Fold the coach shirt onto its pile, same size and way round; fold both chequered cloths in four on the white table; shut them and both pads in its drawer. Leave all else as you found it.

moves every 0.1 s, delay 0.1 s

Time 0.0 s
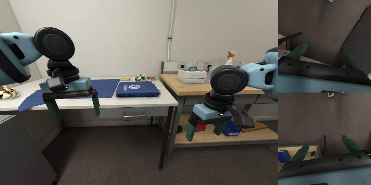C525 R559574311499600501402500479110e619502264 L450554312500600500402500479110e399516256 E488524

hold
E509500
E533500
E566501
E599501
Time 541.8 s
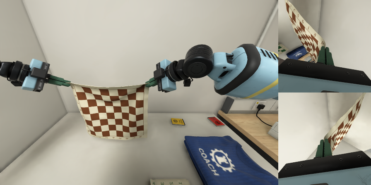C525 R510539350441553560500575434002e609530285 L419539350559553561499425566002e362551256 E500525

R500506476498498501500 L497506476498502499500
R500505476497499501500 L499504476498502499500
R500504477498499501500 L499504477498502499500
R500506478498498501500 L499506477497502499500
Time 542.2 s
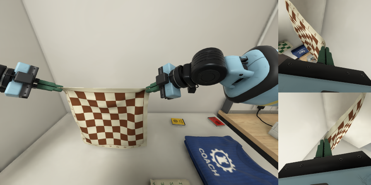C525 R509541338437553557500573432002e614530281 L418541338562553557500427568002e358552244 E500525

R500506478497498501500 L500505477497501499500
R500505477497499501500 L500505477497501499500
R501505477497499501500 L500505477498502499500
R501505477497499501500 L500505477498502499500
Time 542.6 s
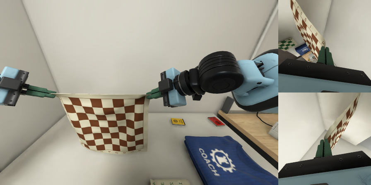C525 R509544329436554554500571429002e617531278 L418544329564554554500430571002e356552236 E500525

R500506477497499501500e507498493 L500505477498501499500
R500505477498499501500 L500505477497501499500
R500505477498498501500 L500505477497501499500
R501505478497498501500 L500505479497502499500
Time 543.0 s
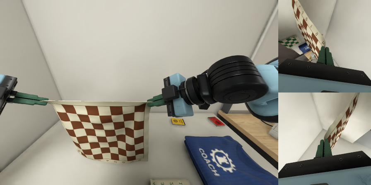C525 R509545320434554552500569427002e619530276 L418545320566555552500431573002e355552228 E500525

R501507486 L500506486
R500508495 L499508495
R500509501 L499509501
R500509505 L499509505
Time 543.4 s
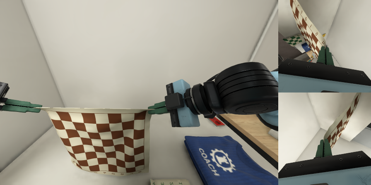C525 R509548314433555549500567426002e621531275 L418548314567555549500433574002e354551222 E500525

R500509511500501499500 L500509511500499500500
R500510516 L500510516500498501500
R500511519500501498500 L500511518500499502500
R500510519501502498500 L499511519501499502500
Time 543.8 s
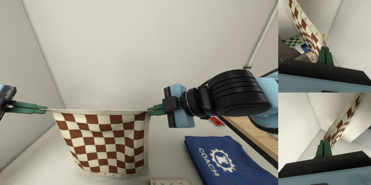C525 R509553319434556550500567426002e620534278 L418553319566556550500433574002e354552226 E500525

R501509518e497501503 L499510518501498502500
R501510517501501499500 L500510518
R500510518500501499500 L500510518500498501500
R500512519500502498500 L500512519500498502500
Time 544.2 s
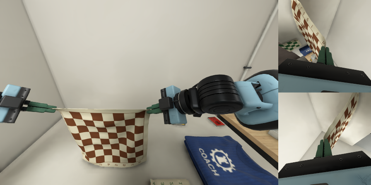C525 R510557326436556552500568427002e619535279 L418557326564557552500432574002e355553230 E500525

R500512519 L499513519501499502500
R500515519501501499500 L500515519501499501500
R500517519501501499500 L500518519501499501500
R500518520 L500519520500499502500e503502513
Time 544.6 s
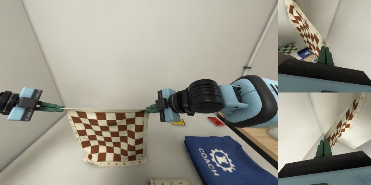C525 R510563334438558553500568427002e616538282 L418563334562558554500432573002e356555236 E500525

R500518520500501499500 L499518520
R500519520500501499500 L500518520501499501500
R500520520500502499500 L500520520501498501500
R500519521501502499500 L500519520
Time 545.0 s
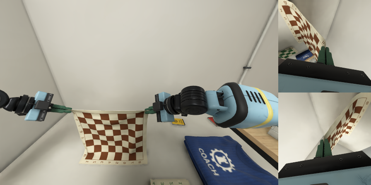C525 R509571343440558554501568427002e614542285 L418571343560558555500432573002e357557242 E500525

R499519520 L500519520500499501500
R500519520501501499500 L499520520500499502500
R500519520500501499500e492506507 L500520520501499502500
R500518520500501499500e491505507 L500519520501499501500
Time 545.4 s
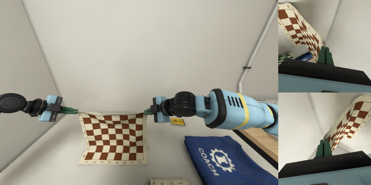C525 R509580352442559556500569428002e611547288 L418579352558559556500431573002e360560249 E500525

R500518520500501499500e491507507 L500519520501499501500
R500517520501501499500e491508506 L499518520501499501500
R500520520501501499500 L500520520500499502500
R500519521501501499500 L500519520
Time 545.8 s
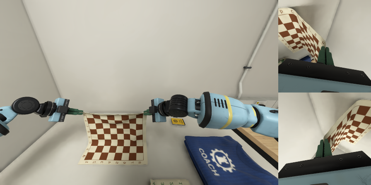C525 R509588361444559558500570428002e606551291 L418588361556559558500430572002e364564257 E500525

R499519520500501499500 L500519520500499501500
R500518520500501499500 L499519520501498501500
R500516517 L500516518e508504513
R500513514501501499500 L500514514500499501500
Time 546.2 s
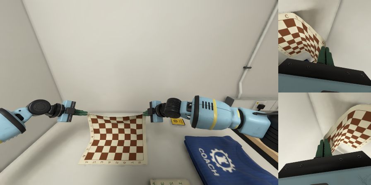C525 R509596369445560558500570429002e602554294 L418596369555560559500430571002e367567262 E500525

R500511511 L500509511
R500507508 L500507507
R500504504 L499504504
L500502501
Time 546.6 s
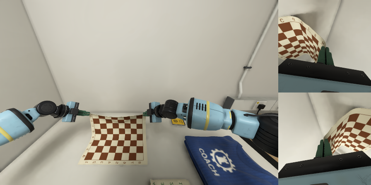C525 R509600374446560559500571429002e599556295 L418600374554560559500430571002e369568266 E500525

hold
hold
hold
hold
R501502497500501500500 L499502497501500501500
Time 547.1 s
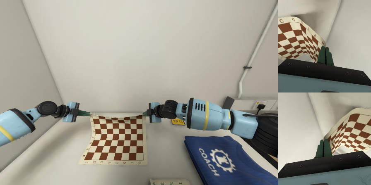C525 R509600374446560560500571429002e599556295 L418600374554560559500430571002e370569266 E500525

R502504494 L499505494
R503507490 L498508490
R503510486 L498509487
R503512482499501500500 L498511482499499501500
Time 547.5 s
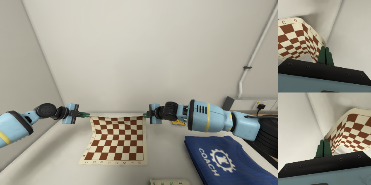C525 R510602372447560560500571429002e601558294 L418602372553560560500429571002e368569264 E500525

R502512479498502499500e508504495 L500512479498499501500
R501512477497502498500 L500513477498499501500
R500512477497501498500 L500513477498499501500
R500514477497501499500 L499514477497499502500
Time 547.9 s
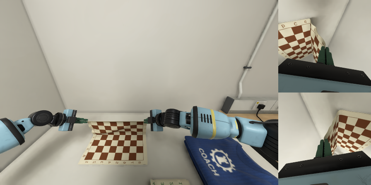C525 R510607363449562560499569428002e604560293 L417608363551562560500430572002e364569257 E500525

R501514477497501499500 L500514477497499501500
R501516479497501499500 L500515479497499501500
R500517480497501499500 L499517480497499501500
R499518480497501499500 L499518481497499502500
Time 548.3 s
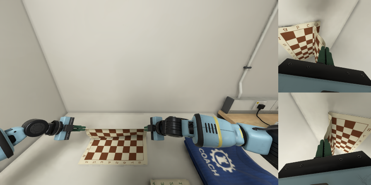C525 R510615353451565558499566425002e607565290 L417615353549565558500434575002e361568249 E500525

R500518481497501498500 L500518481497499502500
R501518481497501498500 L500518480497499501500
R500518480497501499500 L500518480497499501500
R500518481497501499500 L500518481497499501500
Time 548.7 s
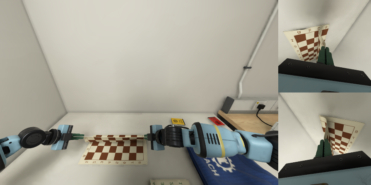C525 R510621345453568556500563422002e607569289 L417621345547568556500436577002e359568245 E500525

R500518481497501498500 L500518482497499502500
R500520483497501498500e499508499 L500520482497499502500
R500522485497501499500e498510498 L500522484497499501500
R500522486497501499500e498512498 L500523486497499501500
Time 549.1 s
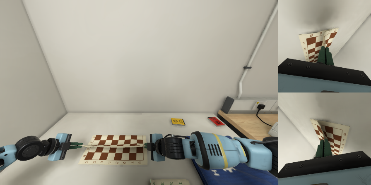C525 R510629337455572554500560420002e607573288 L417630337544571554500440580002e358568242 E500525

R500522486498501499500e498513497 L500522487497499501500
R500520487498501499500 L500520487
R500515489498501499500 L500516489498500501500
R500513492 L500513492
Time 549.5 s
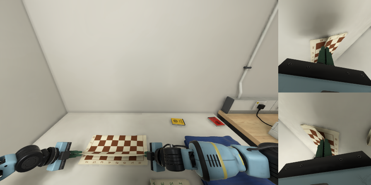C525 R510639331457574552499557418002e606580287 L417640331543574552500443582002e358569240 E500525

R500509495 L500509495499500501500
R500504498
R500502499499500500500
hold
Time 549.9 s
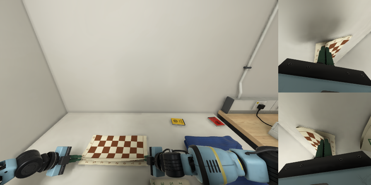C525 R510643329458575551499556417002e606581286 L417643329542575551500444583002e358570240 E500525

hold
hold
hold
R500500499500500500510 L500500500500499500510
R500500499500500500505 L500500500500499500505
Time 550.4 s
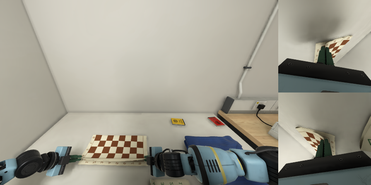C525 R510643329458575551499556417007e606581286 L417643329542575551500444583012e358570240 E500525

R500500500500500500505 L500501499
L500501500500501500505
R499500500
L501500500500500500500
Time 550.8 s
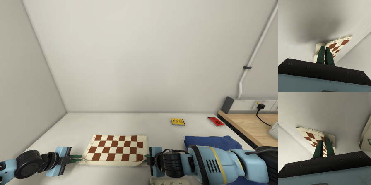C525 R510643329458575551499556417012e606581286 L417643329542575551500444583011e358570240 E500525

R499501500500500500510 L501500500500500500511
L501501500
R500501499 L500501499
R503498496 L497499495
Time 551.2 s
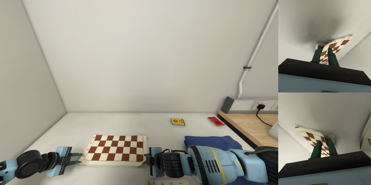C525 R510643329458575551499556417022e606582287 L418643329542575551500444583022e358570240 E500525

R506496492 L494497492
R507494490 L493496490
R507494489 L493496489
R507494490 L493495490
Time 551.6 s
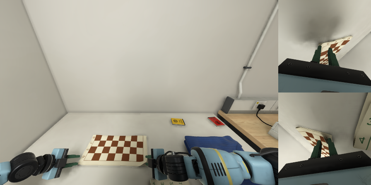C525 R512641325458575551499556417022e608581285 L415642326542575551500444583022e357568237 E500525

R507494491499501500507 L493495490500500501506
R508490491496505500500 L492491491499502505500
R508485491493510500514 L490485493499505509508
R508481492490513500500 L489481495499508511500
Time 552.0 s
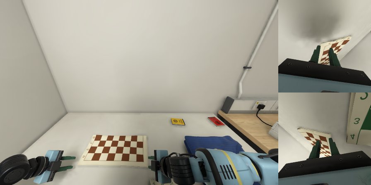C525 R516636321461578550493551415036e612579283 L411638321539578549507444583036e355563232 E500525

R507481492489515501506e498487506 L490481496499509512506
R504482494490516501500 L494482501499510512500
R501485495491517502505 L497484506499511512505
R496487496492517503500 L502487514498512511500
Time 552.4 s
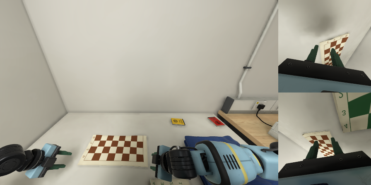C525 R518629318470583546474539412047e611575286 L408631321532584544526448581047e355561231 E500525

R493489497493517503504 L506488520498513510504e506506527
R491490498494518503500 L508489522497515510500
R491490498494518503505 L508488523497515511504
R491490498494518503500 L508489522498515510500
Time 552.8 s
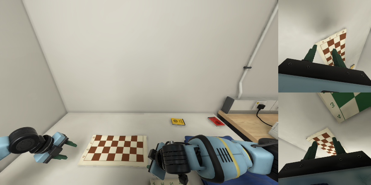C525 R515625317477587544450528418056e605576289 L411625329526590535550456575055e357563241 E500525

R491490498495517503503 L508489521498514510504
R492491498496515502500 L506490519498512509500
R494493498496513502500e485497507 L505491517499511507500
R495495499497510502500 L504494512499508505500
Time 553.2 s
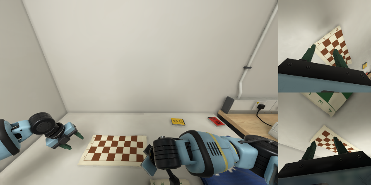C525 R511621316484589542431520431059e597577293 L414621338520594528569467564059e362566254 E500525

R496496499497507501500 L503495508499506504500
R498498499498504500500 L502498504
hold
hold
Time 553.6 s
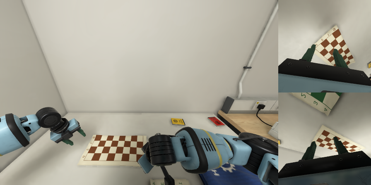C525 R510619315487591540424517437059e593576295 L415619341518595525575470559059e365566260 E500525

L500500500
R500500500500500500503 L501500501500500501500
R495500501500502501500 L505501503500502501500
R490501503500504501500 L511502506500504502503
R483503504499507502500 L518503509499507503500
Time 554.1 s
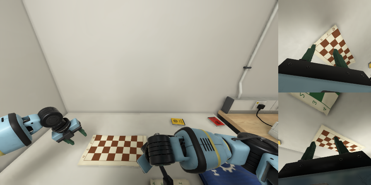C525 R508619316487591540423516439062e592576295 L416620342517595525577471557059e366566261 E500525

R478504505498510502500 L525504512498510504503
R472505507498513502500 L531505516498512505500
R468505508498514503503 L535505518499513506500
R466505508498515503500 L538506519499514507500e532500534
